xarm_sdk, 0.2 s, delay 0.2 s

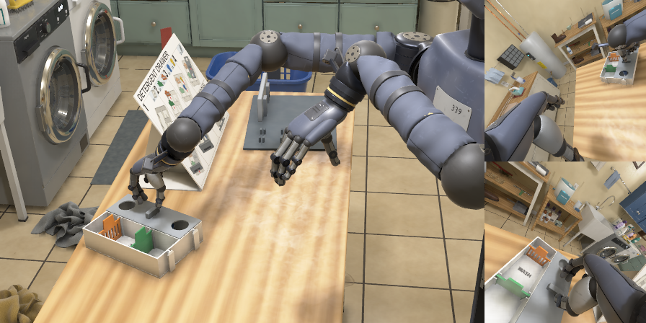R 700 -283 977, -1 -3 -100, 61 -79 2, 31, tips 15 24 124, 24 69 125, 6 70 125, -10 40 66, -22 39 59. L 466 65 1202, 0 0 -100, -100 0 0, 96, tips 15 12 123, 21 -106 124, 4 -106 125, -13 -107 122, -28 -104 102. Base. Camera 946 1132 1909, -27 -82 -51, -94 34 -4
right.set_servo_cartesian([700.0, -283.0, 976.9, 178.9, 1.3, 37.4])
right.set_gripper_position(272)
right.move_thumb(14.9, 23.9, 124.1)
right.move_index(23.6, 69.3, 125.2)
right.move_middle(6.2, 70.0, 125.3)
right.move_ring(-9.8, 40.2, 66.2)
right.move_little(-21.7, 39.3, 59.2)
left.set_servo_cartesian([466.3, 65.0, 1202.0, 179.9, 0.0, -90.0])
left.set_gripper_position(850)
left.move_thumb(15.1, 12.0, 123.1)
left.move_index(21.1, -105.7, 124.2)
left.move_middle(4.0, -106.2, 125.3)
left.move_ring(-12.5, -106.9, 121.6)
left.move_little(-28.1, -104.4, 102.2)
base.move(0.0, 0.0, 0.0)

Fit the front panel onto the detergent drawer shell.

right.set_servo_cartesian([642.8, -328.3, 1001.2, 179.4, 1.3, 40.2])
right.set_gripper_position(285)
right.move_thumb(15.1, 23.1, 124.1)
right.move_index(23.6, 69.9, 125.2)
right.move_middle(6.1, 70.7, 125.3)
right.move_ring(-9.9, 40.3, 65.7)
right.move_little(-21.4, 39.2, 58.8)
left.set_servo_cartesian([465.8, 64.9, 1202.2, 180.0, 0.0, -90.0])
